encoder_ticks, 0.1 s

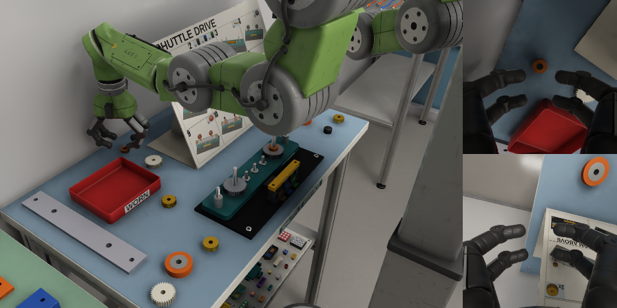R joints 29 -28 78 62 59 -146 -76, 408 -380 1011, 1 0 -100, -26 96 -1, 32, tips 18 -24 131, 18 24 131, -18 24 131, -18 -24 131. L joints -10 10 54 25 35 -108 74, 578 112 911, 0 -1 -100, -86 -50 0, 33, tips 18 25 130, 18 -24 130, -18 -24 130, -18 24 130. Torso joints 822. Base. Camera -126 681 1530, 45 -67 -59, -82 -57 2
2380,1735,2939,2749,2714,387,1186,32,18,-24,131,18,24,131,-18,24,131,-18,-24,131,1940,2167,2662,2332,2447,815,2895,33,18,25,130,18,-24,130,-18,-24,130,-18,24,130,822,0,0,2048

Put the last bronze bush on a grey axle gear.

2380,1735,2939,2749,2714,387,1186,31,18,-23,132,18,23,131,-18,24,131,-18,-24,131,1940,2185,2615,2327,2425,862,2871,33,18,25,130,18,-24,131,-18,-24,131,-18,25,130,822,0,0,2048
